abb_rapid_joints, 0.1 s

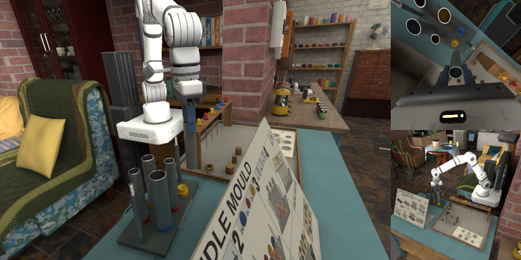R joints 47 28 85 1 68 94, 458 -417 229, 1 1 -100, -63 77 0, 31. Torso joints 502. Base. Camera 667 -841 416, -38 84 -39, 92 40 -5
MoveAbsJ [46.5,27.8,84.5,0.6,67.6,93.9], vmax, fine, tool0;
g_MoveTo 31.4;
Set_torso [501.7];
Set_base [0.0,0.0,0.0];

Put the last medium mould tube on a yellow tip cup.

MoveAbsJ [49.5,28.9,87.1,0.2,63.8,91.1], vmax, fine, tool0;
g_MoveTo 1.3;
Set_base [0.1,0.0,0.0];
